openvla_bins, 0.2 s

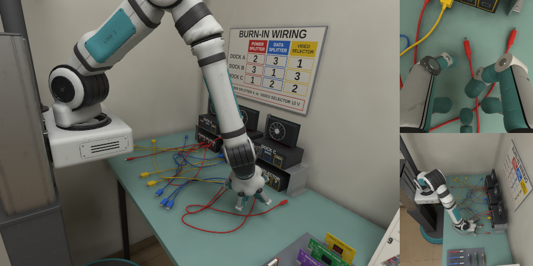R 169 200 762, 28 61 74, 8 76 -65, 43, tips 0 -35 152, 11 -3 115, 16 22 108, -16 22 108, -26 -8 109. Base. Camera 1305, 6 -93 -36

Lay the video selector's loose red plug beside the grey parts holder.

128 128 128 128 128 128 69 128 132 126 129 128 131 128 128 128 128 128 128 128 128 128 128 128 128
